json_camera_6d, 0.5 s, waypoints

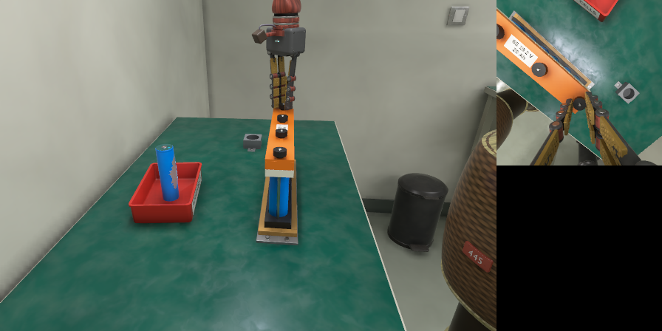R 94 -170 878, 2 89 45, -61 -34 71, 23. Base. Camera 444, -1 -89 -45
{"arm": {"position": [0.094, -0.170, 0.878], "rotation": [-0.789, 0.292, -0.540, -0.614, -0.342, 0.712], "gripper": 0.023}, "base": [0.000, 0.000, 0.000]}

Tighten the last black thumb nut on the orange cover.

{"arm": {"position": [0.093, -0.170, 0.878], "rotation": [-0.998, 0.044, -0.041, -0.057, -0.452, 0.890], "gripper": 0.014}, "base": [0.000, 0.000, 0.000]}
